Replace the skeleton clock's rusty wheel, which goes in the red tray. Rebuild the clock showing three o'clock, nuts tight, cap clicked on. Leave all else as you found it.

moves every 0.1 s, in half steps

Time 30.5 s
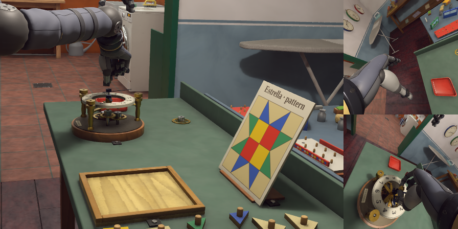C516 R458577571501600509507491599003t518534606i520557608m506545563r490543556l478541551e420531474 L453532653500600500418500443096t515512623i521394624m504394625r487393622l472396602e368516675

R459490533500496500500
R437498549500494500500
R425510558500494498500
R422522561500494498500
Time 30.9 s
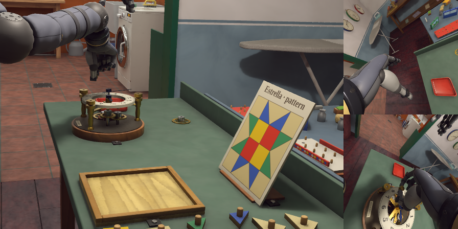C516 R446577581501600509503491600003t518534606i520557608m506545563r490543556l478541551e422536478 L453532653500600500418500443096t515512623i521394624m504394625r487393622l472396602e368516675

R424532562500494500500
R427542558500494500500
R433556554502494498500
R440568547502494498500
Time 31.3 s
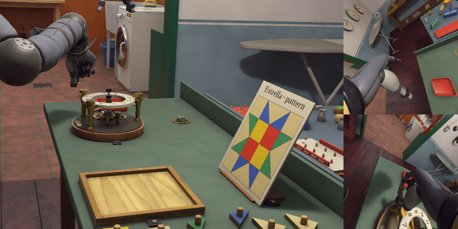C516 R430586594501600509498491600003t518534606i520557608m506545563r490543556l478541551e422549487 L453532653500600500418500443096t515512623i521394624m504394625r487393622l472396602e368516675

R450580538500496500500
R463586529500496500500
R478580516
R492566505
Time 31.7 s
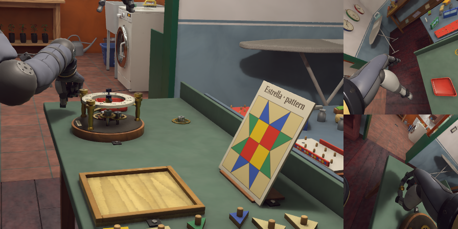C516 R422604600501600509495491599003t518534606i520557608m506545563r490543556l478541551e418561493 L453532653500600500418500443096t515512623i521394624m504394625r487393622l472396602e368516675

R496544500
R500526498
R500512500
hold
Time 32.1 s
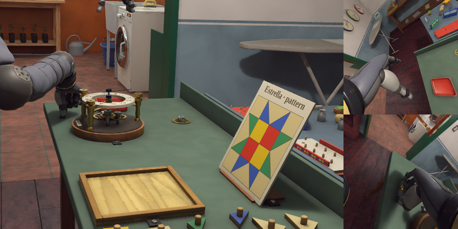C516 R422610600501600509495491599002t518534606i520557608m506545563r490543556l478541551e416562493 L453532653500600500418500443096t515512623i521394624m504394625r487393622l472396602e368516675

hold
Rt501504499i500494497
R500504500t500501500i500498499
Rt500499500i500501500
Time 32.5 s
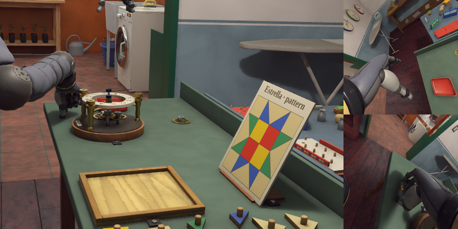C516 R422610600501600509495491599003t518534606i519558608m506545563r490543556l478541551e416563493 L453532652500600500418500443096t515512623i521394624m504394625r487393622l472396602e368516675

R500500500t500497500i501502500
R500490500t500496501i500503500
R500472500t500495501i500504500
R507444495500502500500t499493501i498509499m500499505r500498504l500500503
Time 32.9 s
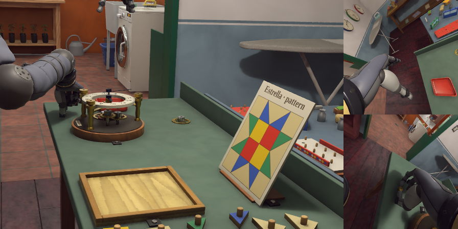C516 R422608600501600509495491599008t518530606i519561608m506545563r490543556l478541551e416562493 L453532653500600500418500443096t515512623i521394624m504394625r487393622l472396602e368516675

R513422489t499496500i498507500m500498507l500499503
R528414476500504500500i498504500m500498507r500498507l501498506
R543416466500506500500i499501500m500500506r500500504
R554426457500506502500m500500505r500500502l500500503
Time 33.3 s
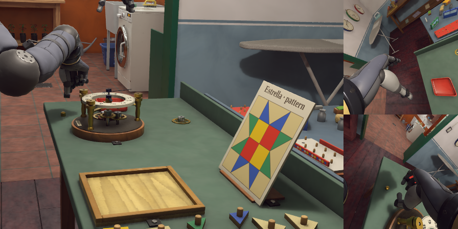C516 R428590595502600509499491600015t517526606i517568608m506543570r490541562l479540557e421552488 L453532653500600500418500443096t515512623i521394624m504394625r487393622l472396602e368516675

R561434451500508502500r500500502l500500502
R567442448500508502500r500500502l500500502
R571450444498508502500
R575460442498510500500r500500502
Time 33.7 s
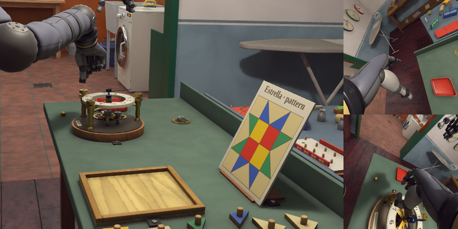C516 R442577584501600509505491600015t517526606i517568608m506543574r490541564l478539559e422538479 L453532653500600500418500443096t515512623i521394624m504394625r487393622l472396602e368516675

R575470442500510500500
R569486446500508502500r500499501
R558504453500508502500r500499501
R535520471
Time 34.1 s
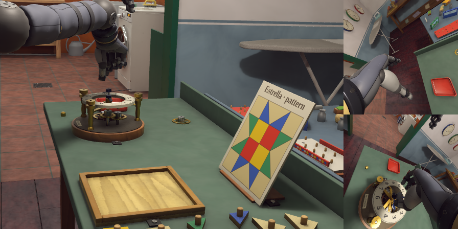C516 R457574572501600509511491599015t517526606i517568608m506543574r490540566l478540559e420529474 L453532653500600500418500443096t515512623i521394624m504394625r487393622l472396602e368516675

R513524489
R502516498
hold
hold
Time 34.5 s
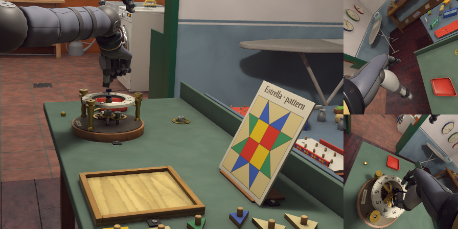C516 R459577571501600509512491599015t517526606i517568608m506543574r490540566l478540559e420529473 L453532653500600500418500443096t515512623i521394624m504394625r487393622l472396602e368516675

hold
hold
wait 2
R500514502500504500500
R500526502500506500500
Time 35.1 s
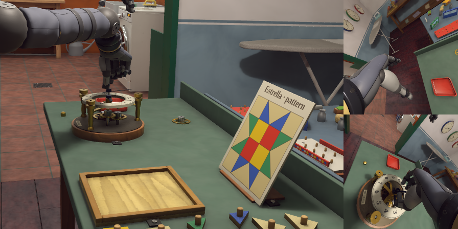C516 R459579571501600509514491599015t517526606i517568608m506543574r490540566l478540559e420529473 L453532653500600500418500443096t515512623i521394624m504394625r487393622l472396602e368516675

R498528500
R500524500
R498514500
hold
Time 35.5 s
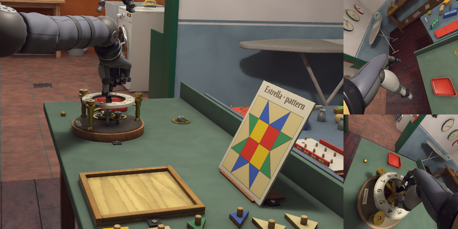C516 R458583571501600509515491599015t517526606i517568608m506543574r490540566l478540559e419531473 L453532653500600500418500443096t515512623i521394624m504394625r487393622l472396602e368516675

hold
hold
Rt501505500i501495500
hold
Ri500495500
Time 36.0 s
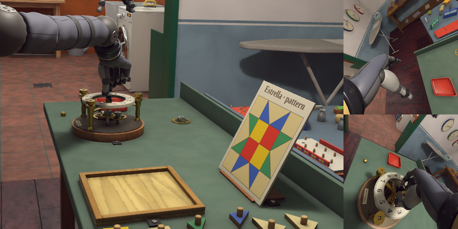C516 R458583571501600509515491599009t518530606i518564608m506543574r490540566l478540559e419531473 L453532653500600500418500443096t515512623i521394624m504394625r487393622l472396602e368516675

Rt500502500i500495500
Ri501495500
Rt500501500i501495500
Rt500503500i501496500
R500500500t500504500i499500500
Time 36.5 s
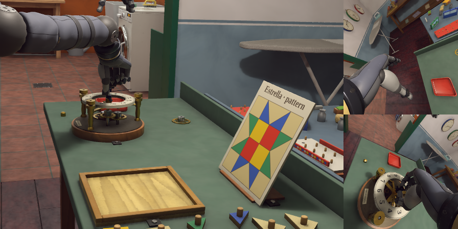C516 R458583571501600509515491599004t518532607i519559608m506543574r490540566l478540559e419531473 L453532653500600500418500443096t515512623i521394624m504394625r487393622l472396602e368516675

Rt500500499i500498499
Rt500503498i500495497m500500498r500500498l501500499
Rt501506496i502491495m500500497r500500497l501500497
Rt501508496m500500497
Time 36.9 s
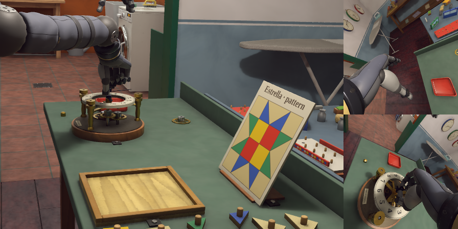C516 R458583571501600509515491599003t518533606i518558608m507543572r490540565l479540558e419531473 L453532653500600500418500443096t515512623i521394624m504394625r487393622l472396602e368516675

R500498500t501508497i502491496m500500497r500500497
R500496500m500500497r500500497l500500498
R500494500m500500497l500500498
R500492500m500500497r500500497l500501498
